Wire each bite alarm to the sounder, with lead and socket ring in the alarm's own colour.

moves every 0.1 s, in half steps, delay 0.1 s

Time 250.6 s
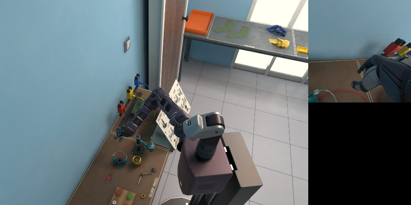C548 R448812445485598486455506589014t513521604i513558605m505536562r492534556l482533550e512725456

hold
hold
R499502487498494501500
R492504473499486503500
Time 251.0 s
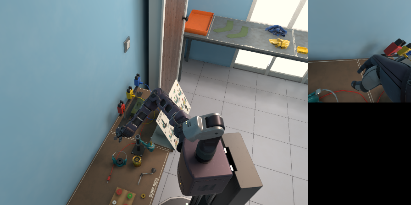C548 R448812445485598486455506589014t513521604i513558605m505536562r492534556l482533550e511725456

R489508461497478503500
R489510457495474504500
R486512451494472505500
R484514446494468507500
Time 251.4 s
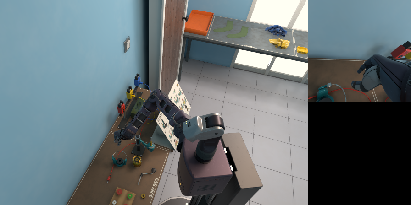C548 R445814435485597480439507579014t513521604i513558605m505536562r492534556l482533550e510728455

R482512442494466507500
R483512439496466506500
R484512441496466506500
R485514439495466509500
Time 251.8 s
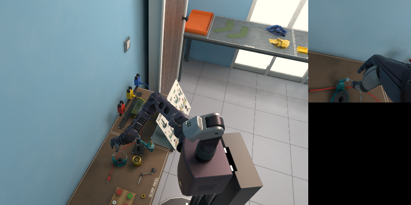C548 R442816425486595474423506564014t513521604i513558605m505536562r492534556l482533550e508731453

R485516439495466509500
R488518440496466506500e481518482
R490518445498470505500e481516482
R492518449498472505500
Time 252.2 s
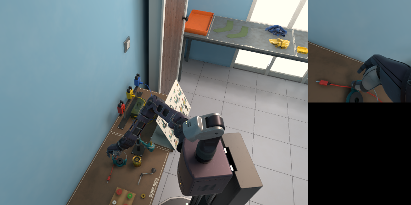C548 R439820412489594468410504543014t513521604i513558605m505536562r492534556l482533550e505735449

R494520454498476505500
R495518460498480505500
R498514466497482503500
R498512472499486503500
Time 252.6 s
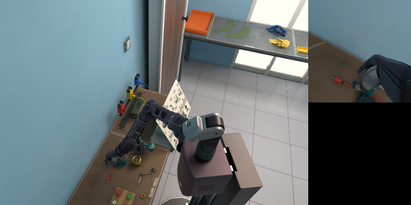C548 R438824404491593465404501527014t513521604i513558605m505536562r492534556l482533550e503739446

R499508483501492502500
hold
hold
hold
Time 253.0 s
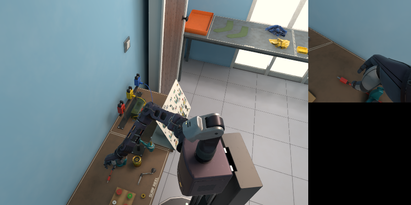C548 R438825401492593464403500522014t513521604i513558605m505536562r492534556l482533550e502741445

hold
R498512492
R498526486
R497536479
R495540476
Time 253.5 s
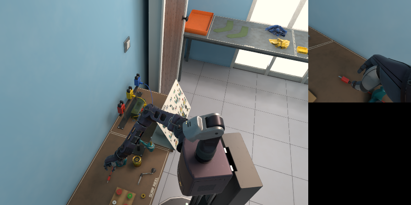C548 R437830399492593464403500522014t513521604i513558605m505536562r492534556l482533550e501745442

R495542476498500501500
R495538480
R498532486
R499528489
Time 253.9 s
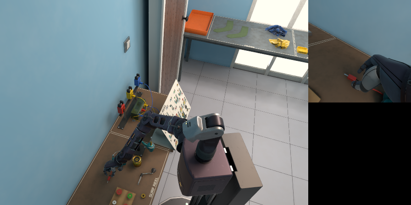C548 R436838394492593463402500522014t513521604i513558605m505536562r492534556l482533550e501752435

R498522492e495514480
R501518493
R500510496
hold
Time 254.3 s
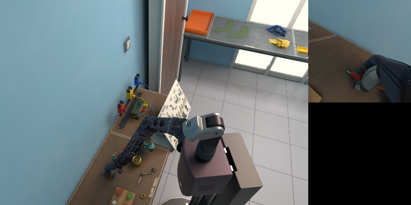C548 R436842393492593463403500522014t513521604i513558605m505536562r492534556l482533550e500754432

hold
Rt499505500i500495500
hold
Ri500495500
Rt500506500i501495500
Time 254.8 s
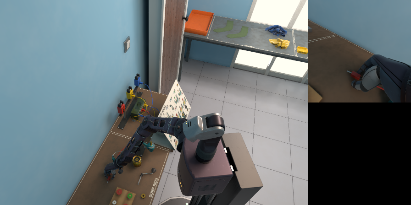C548 R436842393492593463403500522011t513522605i513554605m505536562r492534556l482533550e500754432

Rt500506500i501495500
Rt500506500i501494500
Rt499508499i500494500
Rt499508499i500494500
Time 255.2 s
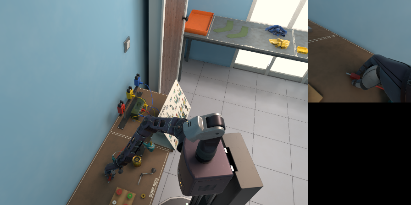C548 R436842393492593463403500522005t514525606i514549606m505537562r492534556l482533550e500754432

Rt499507499i500498500
Rt500510497i502492497r500500499
Rt501517494i503485493m500500497r500500498l500500498
Rt501523491i503480490r500500497l501500498
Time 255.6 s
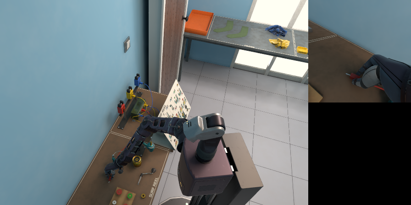C548 R436842393492593463403500522003t514526605i514547606m505537562r492534555l482533550e500754432

Ri503481491
Rm500500497r500500498l501500498
Rr500500498
Rm500500497r500500498l500500498
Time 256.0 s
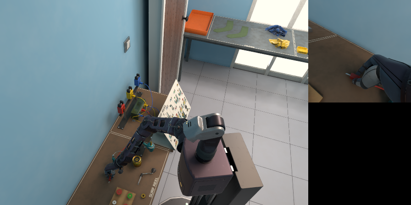C548 R436842393492593463403500522002t514527605i514546605m505537558r492534552l483533547e500754432

hold
R497502499m500500497r500500498l500500498
R489496505
R476492511
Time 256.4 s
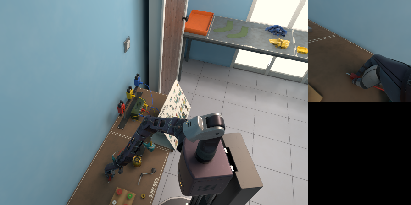C548 R435842394492593463403500522002t513527605i514546605m505537555r492533550l483533545e500754432

R467484519t502519493i503484493m500501498r500501498l500501499
R463480526t502514496i502489496l500501499
R461478535t501512497i501491497
R461480540r499501499l500501499
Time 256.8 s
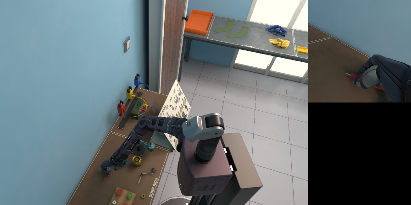C548 R428838399492593463403500522003t513527605i513547606m505538553r492534548l482534544e496750432

R466482540t501511497
R473486537i502489496
R479490532
R483490525
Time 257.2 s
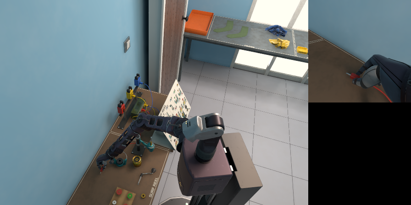C548 R421836407492593463403500522003t513528605i513547606m505538553r491535548l482534543e492747431

R491494515r500501499l500501500
hold
hold
hold
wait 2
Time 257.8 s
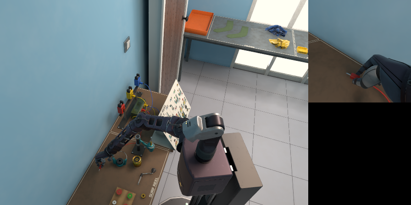C548 R420835409492593463403500522003t513528605i514547606m505538553r491536547l482535543e492747431

R504500498
hold
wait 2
R502492510500506500500
R505486524500514500500
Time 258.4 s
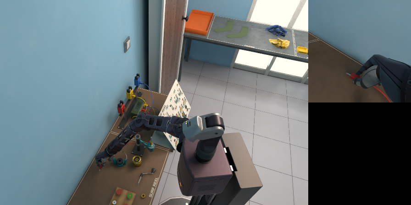C548 R420834411491593464403500525003t513528605i514547606m505538553r491536547l482535543e492747432

R508482536497520499500
R514480544495524498500
R519476555495530498500
R524474562497534497500
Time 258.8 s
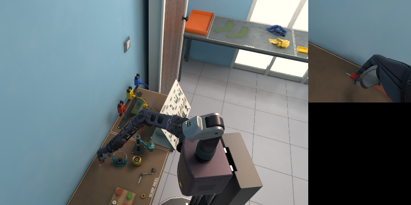C548 R423830421485592463410502543003t513528605i514547606m505538553r491536547l482535543e496743438

R529474564498538495500e523470540
R534476564498538495500e524468538
R534476566498538495500e525470535
R537478567498538496500e528472531
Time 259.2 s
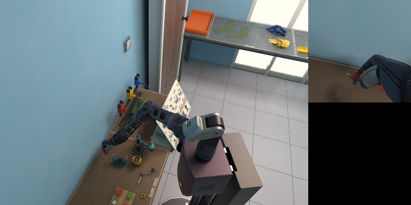C548 R428826433479592466423506563003t513528605i514547606m505538553r491536547l482535543e501737446

R539478566500538496500e527472530
R539478566500538496500e528476527
R538476564500538496500
R540476563500538496500
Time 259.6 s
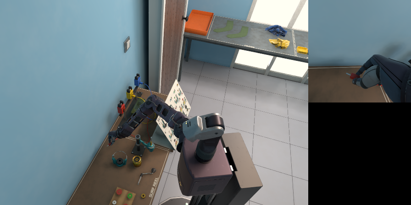C548 R437821450473592473446509584003t513528605i514547606m505538553r491536547l482535543e507731452

R541476560501538497500
R544476561503538497500
R545476559503536497500
R546476558503538497500
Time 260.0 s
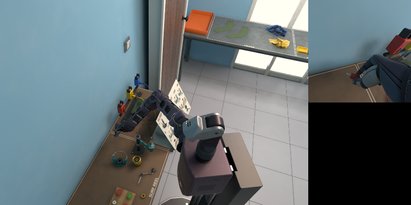C548 R445817461469593481468508594003t513528605i514547606m505538553r491536547l482535543e513726456

R546476556503538497500
R546474556503538497500
R545474554504538498500
R545474554504538500500
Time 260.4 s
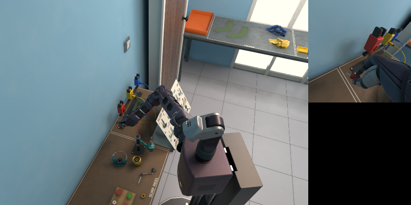C548 R455811475467594493499507600003t513528605i514547606m505538553r491536547l482535543e517722459

R544474553504538500500t502511496
R539474551504536500500
R531474548505534502500
R524476542505530502500
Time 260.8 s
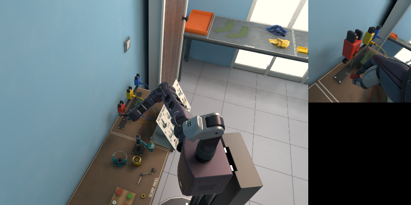C548 R462806485465594504521504598003t514528605i514547606m505538553r491536547l482535543e521718461

R519480537505526502500
R513482534506522504500
R507486525506518504500
R506488517505514502500
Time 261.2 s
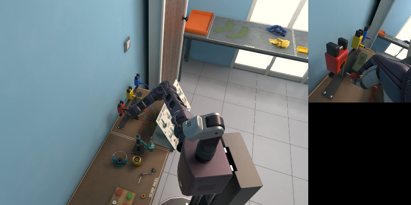C548 R465803493465593513537501593003t514528605i514547606m505538553r491536547l482535543e521717461

R502492510503508501500
R502496504
hold
hold
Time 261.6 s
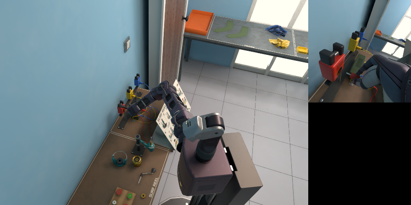C548 R465802495465592515540500592003t514528605i514547606m505538553r491536547l482535543e521717461

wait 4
R499498498
hold
hold
hold
R491498500499500494500
R484496499497500488500
R482496499
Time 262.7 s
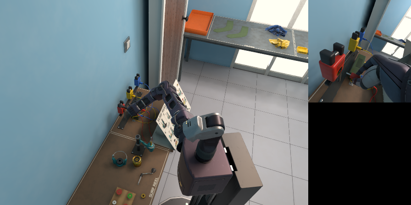C548 R464802495469594514540499592003t514528605i514547606m505538553r491536547l482535543e519718461

R487498501
R492498502t501510497
R492498502500500500500
R491498500
